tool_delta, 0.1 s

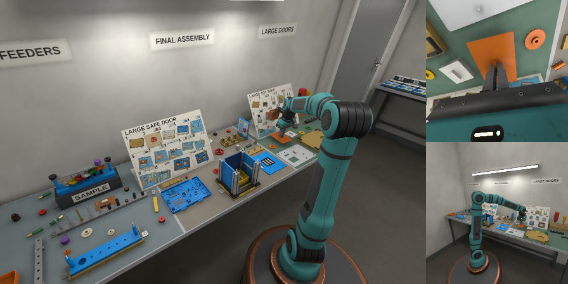R 443 722 1147, -7 99 12, -87 1 -50, 5. Base. Camera 771, 1 56 83, 100 -1 0

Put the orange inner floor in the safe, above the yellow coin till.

R496511441500501505495
